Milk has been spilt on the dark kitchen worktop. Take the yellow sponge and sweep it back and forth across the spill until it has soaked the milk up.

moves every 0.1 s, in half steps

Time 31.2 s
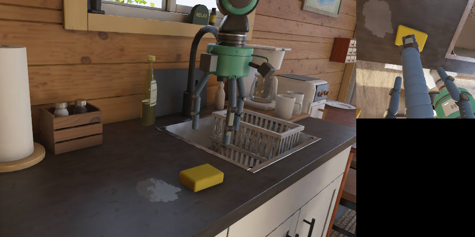C518 R530558409500600501486499599103e633408403

hold
hold
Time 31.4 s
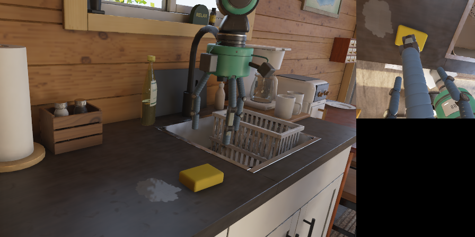C518 R530558409500600501486499599103e633408403

hold
hold
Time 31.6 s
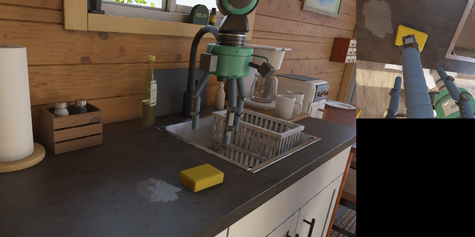C518 R530558409500600501486499599103e633408403

hold
hold
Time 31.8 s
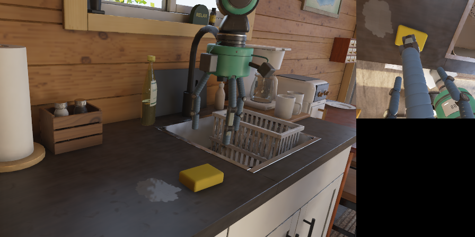C518 R530558409500600501486499599103e633408403

hold
hold
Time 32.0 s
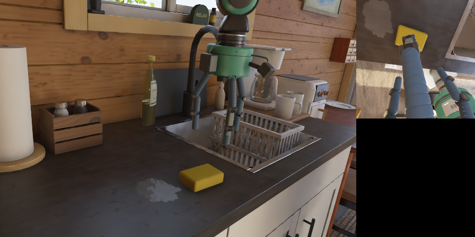C518 R530558409500600501486499599103e633408403

hold
hold
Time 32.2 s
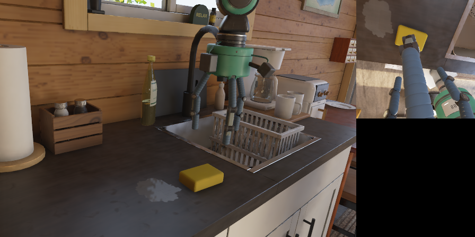C518 R530558409500600501486499599103e633408403

hold
hold
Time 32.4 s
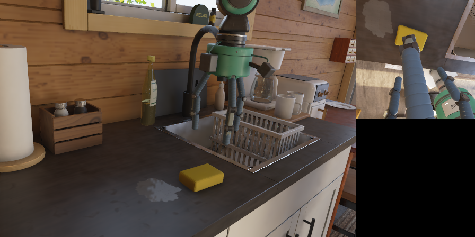C518 R530558409500600501486499599103e633408403

done
